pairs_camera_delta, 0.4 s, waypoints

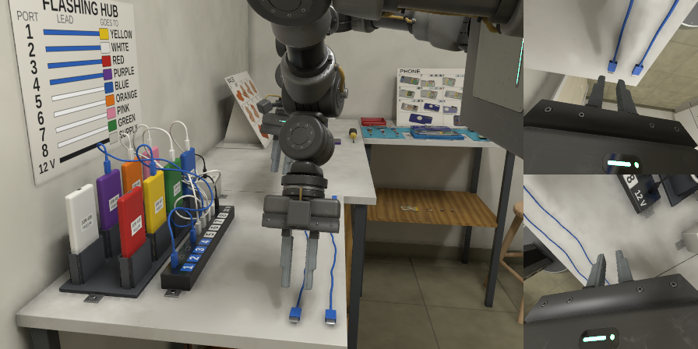R 43 -14 1062, -15 98 13, -85 -19 49, 19. L 52 155 681, -9 99 -14, 98 5 -21, 22. Base. Camera 394, 0 -96 -28

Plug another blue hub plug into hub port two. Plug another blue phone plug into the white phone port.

R: position x=+60 y=+17 z=+77 rotation rx=+21.8 ry=-9.9 rz=-13.7 | base forward=+0 left=+0 turn_left=+0.0
